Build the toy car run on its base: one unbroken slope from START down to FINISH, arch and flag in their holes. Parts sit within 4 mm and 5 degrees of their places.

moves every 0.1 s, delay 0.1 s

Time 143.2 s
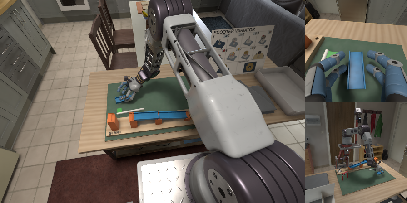C555 R451671381427564477469499595045t518470647i518531647m482530646r482470647e511547355 E492555

R497507499t500502500i500498500m500499500r500500501
R498507499t500503499i500495499m500494499r500507499
Rt500509497i500486495m500480494r500522493
Rt500517494i500475490m500470489r500532488
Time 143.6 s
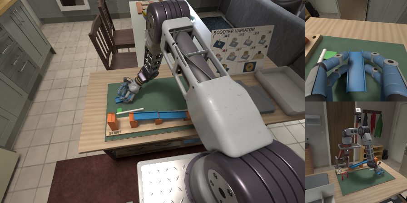C555 R450673381427564477469499595030t518476646i518522645m482527646r482471647e510549355 E492555

Rt500512496i500482493m500473491r500528490
Rt500490504i500516506m500499501r500502501
hold
Rm500498502r500503501
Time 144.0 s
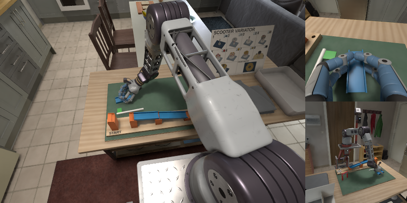C555 R450674381427564477469499595003t518487642i518506640m482527646r482473646e510549355 E492555

R499501499m500497501r500505500
R501492497
R503480494m500495500r500505500
R507469486500501502500m500494499r500506499
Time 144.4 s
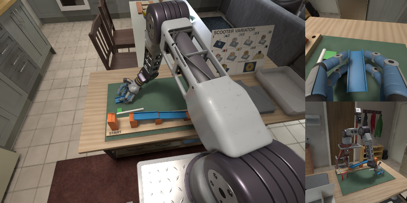C555 R450673380427564477469499595034t518475646i518525647m482528648r482472647e510548355 E492555

R510462477499503503500
R512461469498505505500m500493498
R512462463498505506500r500507498
R512465459498506506500m500492498
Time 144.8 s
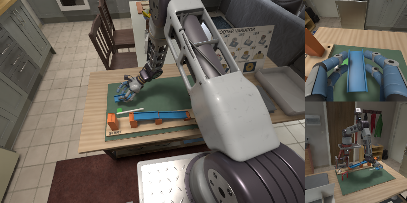C555 R454658372423561480473498596034t518475646i518525647m482528648r482472648e513533351 E492555

R512468457498506507500m500492498r500508498
R511472455498505507500m500492497
R510475453498505506500m500491497r500508498
R508482452499504505500r500509498
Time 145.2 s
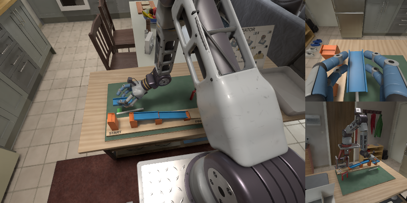C555 R459645354416553485482499598034t518475647i518525647m482528647r482473647e517519345 E492555

R507490455m500491497r500509497
R504502467m500490497r500510497
R501511480
R499512491
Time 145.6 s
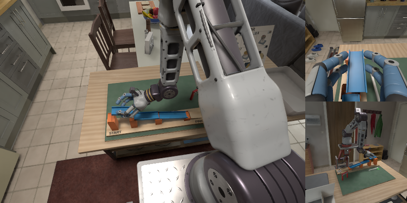C555 R462640336414549488486499599034t518475647i518525647m482527646r482473647e516515343 E492555

Rm500489498r500511497
hold
Rm500488498r500512497
hold
